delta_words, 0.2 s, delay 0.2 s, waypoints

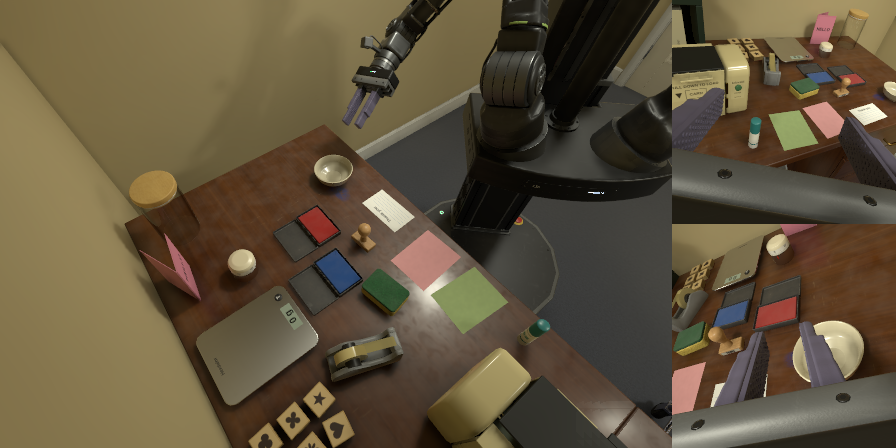R 36 602 742, -49 47 -74, -72 26 64, 32. L 592 451 289, -92 37 -10, -10 3 99, 110. Camera 774, -1 82 57, 100 2 0

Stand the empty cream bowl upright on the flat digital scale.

R left 54 down 64 away 44 tipaway 1 cw 18 tipright 7 L right 0
